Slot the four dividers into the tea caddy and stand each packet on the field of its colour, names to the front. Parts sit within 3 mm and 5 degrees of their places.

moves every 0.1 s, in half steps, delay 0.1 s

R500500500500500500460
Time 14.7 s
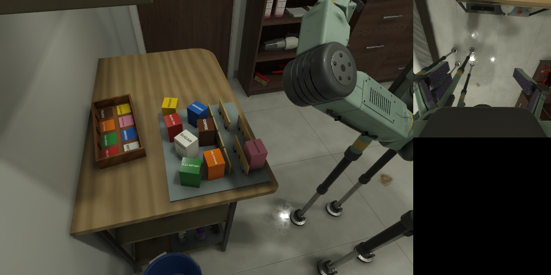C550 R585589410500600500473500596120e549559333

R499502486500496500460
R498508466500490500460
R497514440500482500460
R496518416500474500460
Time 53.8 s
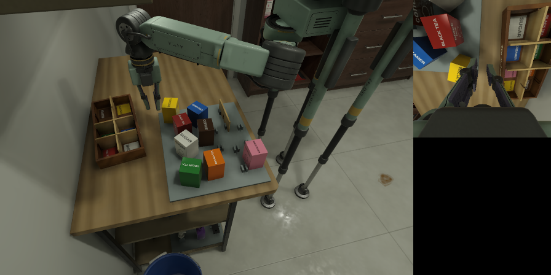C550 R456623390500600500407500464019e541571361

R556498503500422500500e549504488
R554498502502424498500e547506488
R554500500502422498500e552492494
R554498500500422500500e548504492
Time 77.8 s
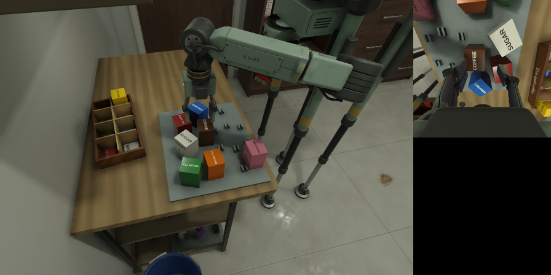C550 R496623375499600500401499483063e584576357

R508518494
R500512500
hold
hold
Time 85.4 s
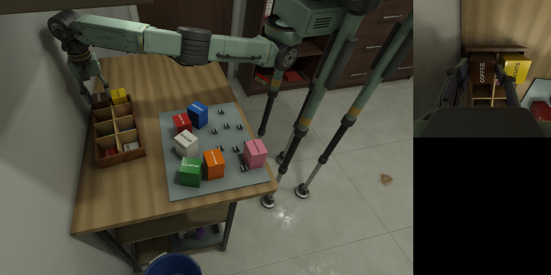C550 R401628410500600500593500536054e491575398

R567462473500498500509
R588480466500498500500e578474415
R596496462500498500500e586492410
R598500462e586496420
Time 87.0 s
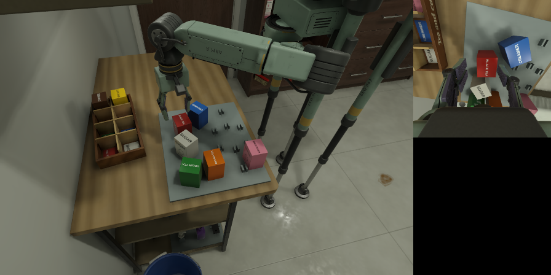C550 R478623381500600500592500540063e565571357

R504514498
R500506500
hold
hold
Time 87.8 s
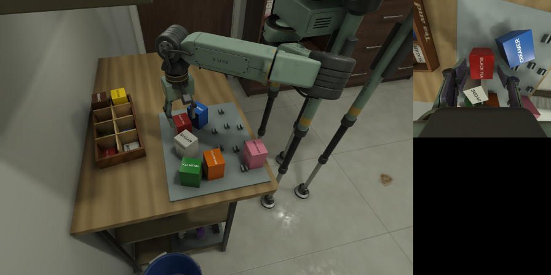C550 R479630380500600500592499539063e566574356

R500516500
R500506500
hold
R500500500500500500485
hold
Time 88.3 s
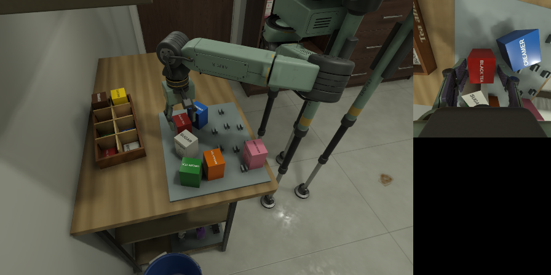C550 R479633380500600500592500539063e566575356

hold
hold
hold
hold
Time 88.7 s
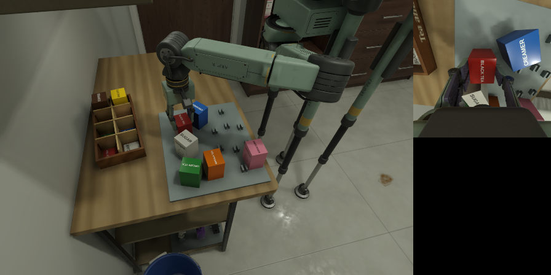C550 R479633380500600500592500539049e566575356

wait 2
R498482500500510502500
R496466498500522502500
R486460493500542500500e482504499
R472458491500564498500e466510496
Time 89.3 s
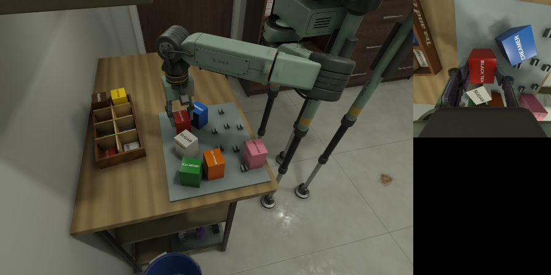C550 R479628380500600500596500528049e566574356

R463464486500574500500e456512498
R457470484498576500500e454510500
R453474482498576500500e450512502
R451478482500576500500
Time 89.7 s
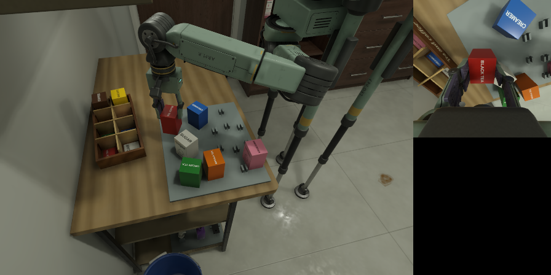C550 R468619376500600500594500465049e554577355

R451482482500576500500
R449484482500578502500e455486512
R449486482498576502500e459484514
R449486480498576502500e453496514
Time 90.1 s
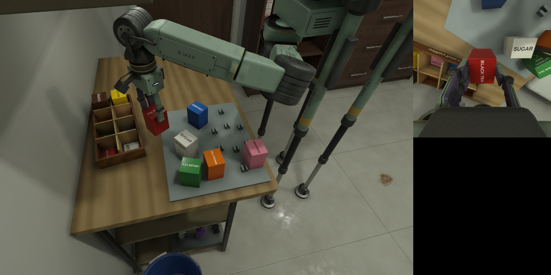C550 R457615372500600500560500420049e544576358

R447488480500578500500
R447488480500578500500
R447488482498578502500
R447490482498576502500
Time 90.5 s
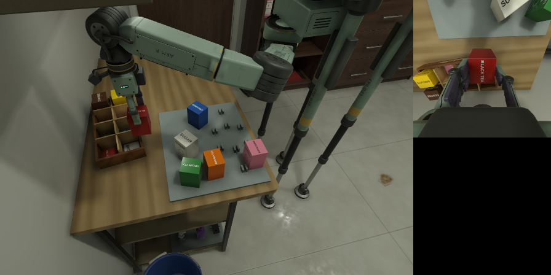C550 R445613368500600500504500400049e532578361

R449490480500576502500
R449490480500576502500
R447490482498576502500
R447488482498576502500
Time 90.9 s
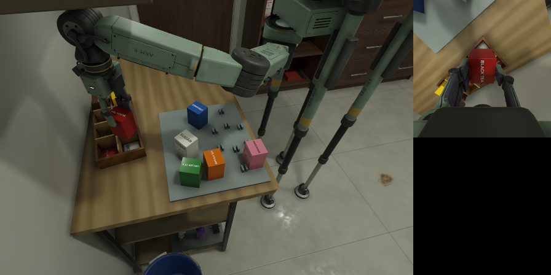C550 R434610363500600501449501414049e519578368

R447490480498578500500
R449494480498574500500
R457498484500564502500
R470502489498546502500
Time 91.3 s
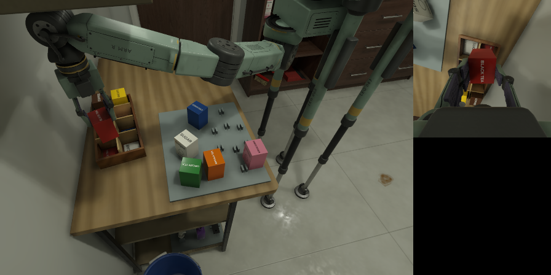C550 R423609359501600501411501454049e506577378

R484508493498526502500
R492514498
hold
R500504500
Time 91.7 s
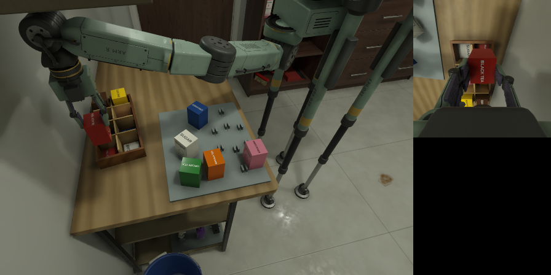C550 R421611358500600500407500464049e504578379

hold
hold
R500518500
R500538502
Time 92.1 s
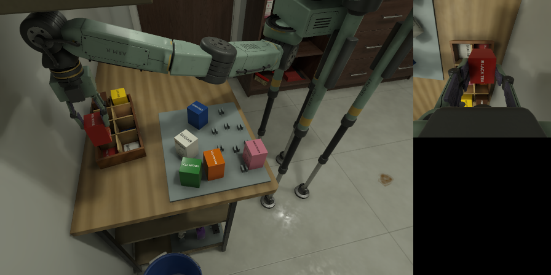C550 R421612358500600500407500464049e504578379

R500552500500498500500
R500554500
R500556500500500502500
R500554500
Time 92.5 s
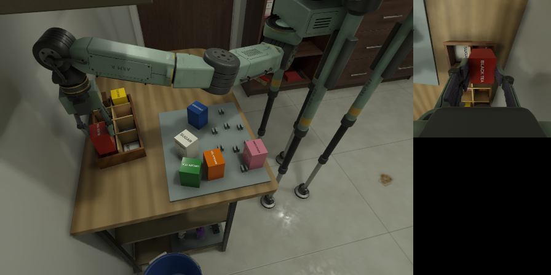C550 R421625359500600500407499463049e508585374

R500546500
R500536500
R500520500
hold
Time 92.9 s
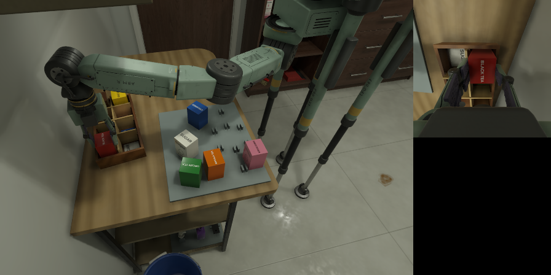C550 R421633359499600500407499463049e509589372

hold
R500500500500500500504
hold
hold
hold
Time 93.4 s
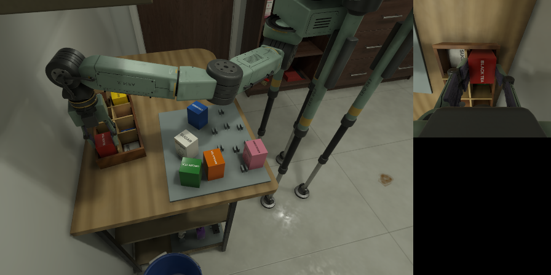C550 R421633359499600500407499463053e509589371

R500496500
R500478500
R502460500
R512452501500496500500
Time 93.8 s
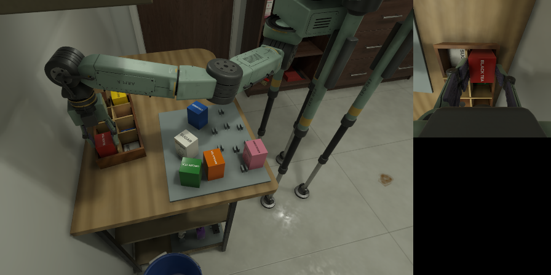C550 R421631358499600500407499463053e509588372

R526456501500494498509
R544472500500492498500
R560486501500488500500
R576496499500486500500e584486452
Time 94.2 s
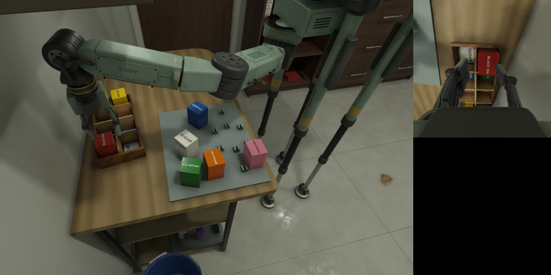C550 R428622359500600499409499459062e517584367

R590500502502484500500e596482452
R602500503502480498500
R606502503502480498500
R610502503502480498500
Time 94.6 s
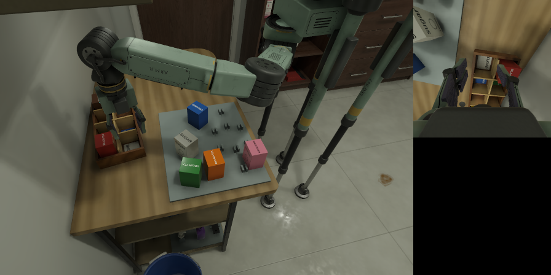C550 R445621359499600499414499449062e534581359

R610502503502480498500
R608502503502480498500
R606504501502480498500e608480497
R588508502502484498500e592472506
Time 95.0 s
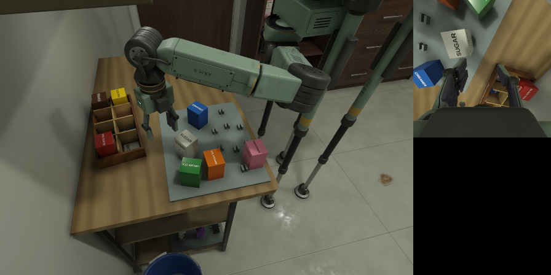C550 R469622360499600499423499436062e558581354

R566514501502488498500
R534518500502492498500
R510518500
hold
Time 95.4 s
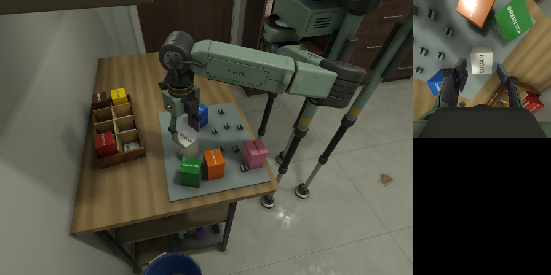C550 R484624360500600500429499429062e573578355

hold
hold
hold
R500516498
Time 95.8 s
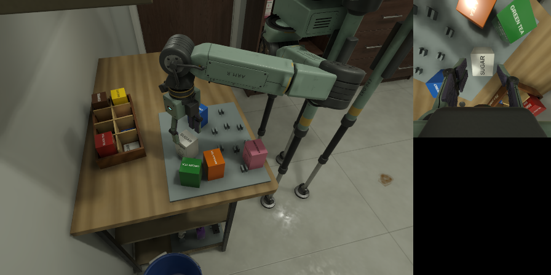C550 R484626360500600500430500429062e573579355

R500528498
R500532498
R500528500
R500518502
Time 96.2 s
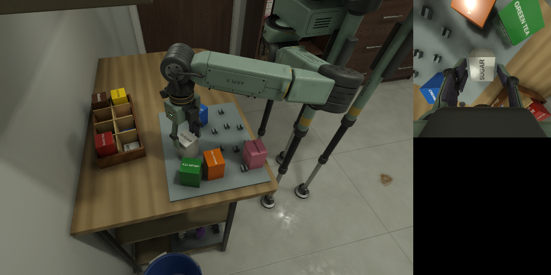C550 R484632360500600500430500429062e573582354

hold
hold
R500500500500500500485
hold
